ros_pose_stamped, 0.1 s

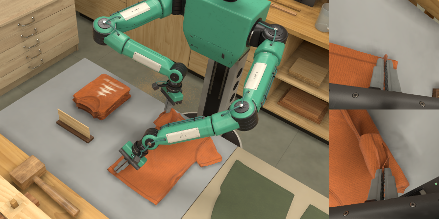R 428 -23 113, 16 -5 -99, -40 -92 -2, 3. L 780 -19 36, 54 -39 -75, 0 -89 46, 4. Base. Camera 1434 567 1304, -60 -36 -72, -58 81 8
right_pose: {position: {x: 0.4277, y: -0.0232, z: 0.1127}, orientation: {x: 0.976, y: -0.204, z: 0.081, w: 0.007}}
right_gripper: {position: 0.0033}
left_pose: {position: {x: 0.7801, y: -0.0194, z: 0.0358}, orientation: {x: 0.932, y: 0.067, z: 0.273, w: 0.229}}
left_gripper: {position: 0.0036}
base: {forward: 0.0000, left: 0.0000, turn_left: 0.000}

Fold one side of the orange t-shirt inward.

right_pose: {position: {x: 0.4273, y: -0.0410, z: 0.1190}, orientation: {x: 0.988, y: -0.141, z: 0.062, w: -0.017}}
right_gripper: {position: 0.0000}
left_pose: {position: {x: 0.7802, y: -0.0193, z: 0.0357}, orientation: {x: 0.932, y: 0.067, z: 0.273, w: 0.229}}
left_gripper: {position: 0.0056}
